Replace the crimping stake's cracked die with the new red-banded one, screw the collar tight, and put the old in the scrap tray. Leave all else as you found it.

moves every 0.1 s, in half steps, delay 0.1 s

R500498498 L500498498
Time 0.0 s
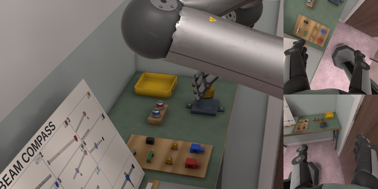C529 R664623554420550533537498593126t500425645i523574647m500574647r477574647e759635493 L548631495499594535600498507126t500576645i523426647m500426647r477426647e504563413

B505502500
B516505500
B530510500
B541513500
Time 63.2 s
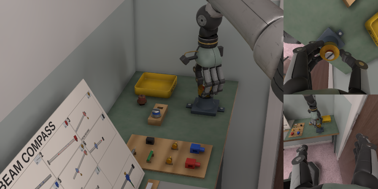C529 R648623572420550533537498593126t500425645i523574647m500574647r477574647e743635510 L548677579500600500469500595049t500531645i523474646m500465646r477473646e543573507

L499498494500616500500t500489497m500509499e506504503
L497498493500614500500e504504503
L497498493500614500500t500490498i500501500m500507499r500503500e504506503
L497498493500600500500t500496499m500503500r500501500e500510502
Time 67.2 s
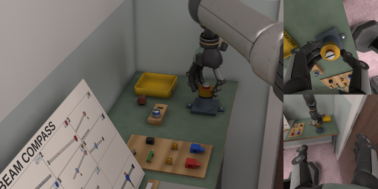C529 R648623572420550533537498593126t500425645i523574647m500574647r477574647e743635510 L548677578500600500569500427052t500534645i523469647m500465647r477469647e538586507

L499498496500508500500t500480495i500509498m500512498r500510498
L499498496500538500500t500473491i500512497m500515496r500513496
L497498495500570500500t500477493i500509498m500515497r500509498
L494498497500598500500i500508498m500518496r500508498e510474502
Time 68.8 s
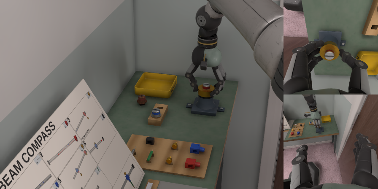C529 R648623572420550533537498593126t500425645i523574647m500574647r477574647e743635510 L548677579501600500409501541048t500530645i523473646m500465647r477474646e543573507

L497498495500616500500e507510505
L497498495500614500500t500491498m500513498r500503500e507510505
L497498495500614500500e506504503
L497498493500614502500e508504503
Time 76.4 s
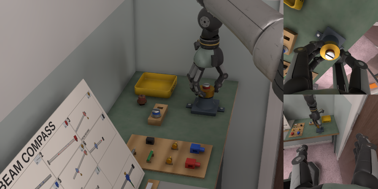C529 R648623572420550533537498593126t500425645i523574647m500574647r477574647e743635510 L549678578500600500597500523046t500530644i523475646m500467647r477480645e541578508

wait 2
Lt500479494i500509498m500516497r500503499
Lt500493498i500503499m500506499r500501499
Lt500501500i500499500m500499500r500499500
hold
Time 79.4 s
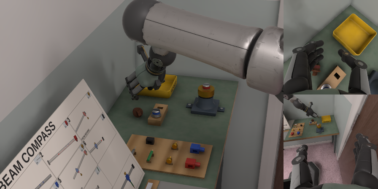C529 R648623572420550533537498593126t500425645i523574647m500574647r477574647e743636510 L497680586474578557591500542040t500530645i523473646m500472647r477472647e501585480

L499498494494500499500t500499500
L496498487488500496500m500501500r500501500
L493496481481502493500
L490498474473504490500
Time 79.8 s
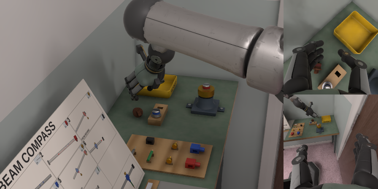C529 R648623572420550533537498593126t500425645i523574647m500574647r477574647e743636510 L497680584476581553591501541039t500529645i523473646m500473647r477473647e502584481

L488498470469504489500
L489498468465504489500
L489498466466504487500
L487498468466504487500
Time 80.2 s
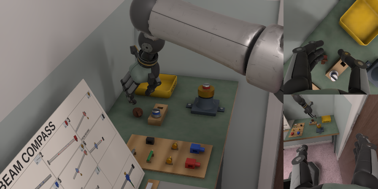C529 R648623572420550533537498593126t500425645i523574647m500574647r477574647e743636510 L495680577485593533593502538038t500529645i523473646m500473647r477473647e505582484

L487500468468504487500
L490498472472504488500
L493498479477504490500
L496496485485504494500
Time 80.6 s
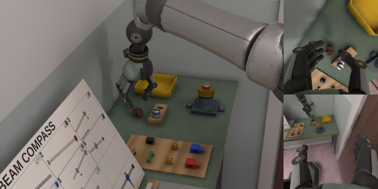C529 R648623572420550533537498593126t500425645i523574647m500574647r477574647e743636510 L493681571495599512594500535038t500529645i523473646m500473647r477473647e513583492

hold
L499498494498500500500
hold
L499500496
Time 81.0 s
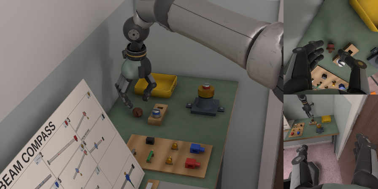C529 R648623572420550533537498593126t500425645i523574647m500574647r477574647e743636510 L493680570498600507594500533038t500529645i523473646m500473647r477473647e518584496

hold
hold
L501512496
L503524494
L503534494
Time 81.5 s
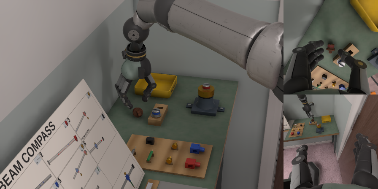C529 R648623572420550533537498593126t500425645i523574647m500574647r477574647e743636510 L492681570498600507594500534038t500529645i523473646m500473647r477473647e518585496

L501534496t500498500i500501500m500502500r500502500
L501532496t500495500i500505500m500505500r500505500
L500524498t500492500i500508500m500508500r500508500
L501514496i500510500m500505500r500505500
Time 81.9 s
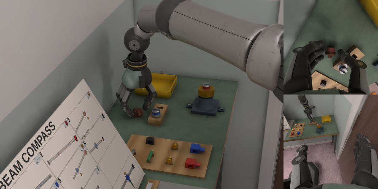C529 R648623572420550533537498593126t500425645i523574647m500574647r477574647e743636510 L493689569498600506594500534035t500527645i523474646m500475647r477475646e519590497

Li500504500m500505500r500505500
Lt500495500i500504500m500505500r500505500
Lt500497499i500501500m500502500r500502500
Lt500487495i500506498m500506498r500506498
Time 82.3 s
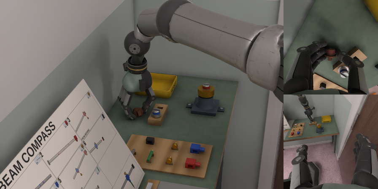C529 R648623572420550533537498593126t500425645i523574647m500574647r477574647e743636510 L493691569498600506594500534022t500521645i523482646m500481647r477481647e519591497

Lt500480491i500510497m500511496r500509497
Lm500512495r500509496
Lt500485494i500507498m500516495r500507498
Lt500489496i500502499r500506498
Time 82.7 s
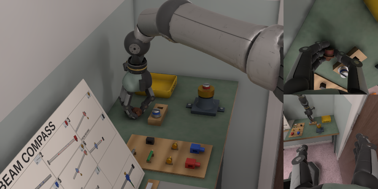C529 R648623572420550533537498593126t500425645i523574647m500574647r477574647e743636510 L493691569498600506594500534018t500514642i523490644m500479647r477487645e519591497

Lt500491497r500505498
Lt500492498i500498501m500514496r500504499
Lt500493498i500497501m500511497r500503499
Lt500494498m500510497r500502500
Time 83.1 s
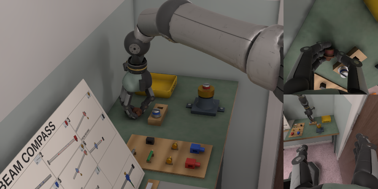C529 R648623572420550533537498593126t500425645i523574647m500574647r477574647e743636510 L493691569498600506594500534018t500515643i523492643m500479647r477487645e519591497

Lt500495498i500497501m500509497r500501500
Lt500496499
Lt500497499i500497501r500501499
Lt500497499m500510497
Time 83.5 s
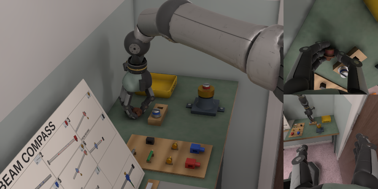C529 R648623572420550533537498593126t500425645i523574647m500574647r477574647e743636510 L493691569498600506594500534019t500516644i523489644m500479647r477486646e519591497

Lt500497499r500499500
L501490496t500496499i500500501m500510497r500500501
L501476496t500495498i500501500r500501500
L505460507506500501500t500494498
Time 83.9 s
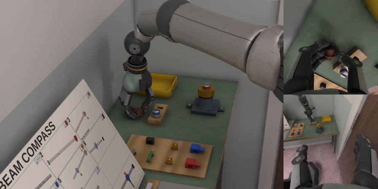C529 R648623572420550533537498593126t500425645i523574647m500574647r477574647e743636510 L493690569498600506594500534019t500517644i523487645m500481647r477486645e519591497

L514448526512502504500
L523450546517502505500t500495499
L534464566525502508500
L538476579531502509500t500496499
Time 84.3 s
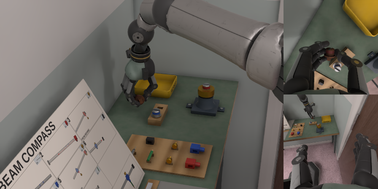C529 R648623571420550533537498593126t500425645i523574647m500574647r477574647e743636510 L496681576495599514595500533019t500517644i523488645m500481647r477487645e517584496

L542482583531502509500i500499501m500507498
L542484583533502511500t500496499r500499501
L542486583533502511500t500497499
L540486581533502509500i500499500m500506498
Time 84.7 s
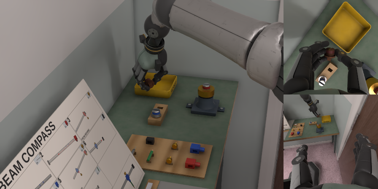C529 R648623572420550533537498593126t500425645i523574647m500574647r477574647e743636510 L504677594488593536595500531019t500518645i523487646m500481647r477487645e519584497

L535486576531500509500t500498499
L531490563525500508500i500499500m500505499r500499500
L522492544519502507500
L512494524512502504500m500506498
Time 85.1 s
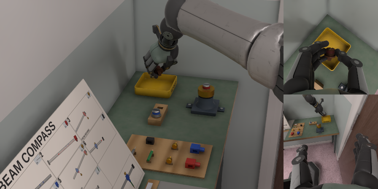C529 R648623572420550533537498593126t500425645i523574647m500574647r477574647e743635510 L511674612482582554595500531020t500519645i523486646m500481647r477486646e525588501

Lt500496499m500507498
Lr500501500
Lt500495499i500501500
hold
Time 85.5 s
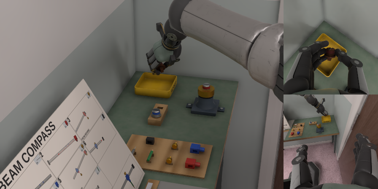C529 R648623572420550533537498593126t500425645i523574647m500574647r477574647e743635510 L513674615481579558595500530020t500519645i523486646m500481647r477485646e526589502

L498504500
L493518505t500497499m500506498
L491536507t500498499i500499500m500505498r500499500
L493550505m500505499
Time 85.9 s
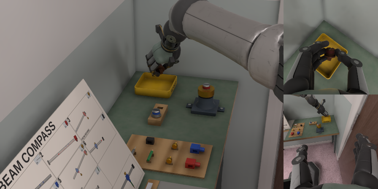C529 R648623572420550533537498593126t500425645i523574647m500574647r477574647e743636510 L512677616481579558595500530020t500518645i523487646m500481647r477486646e528591503

L498550500502500500500t500499499i500498500m500504499
L499538496t500498499m500505499
L499520496t500499500i500500501m500503499
L501506496t500499500i500501500m500500499
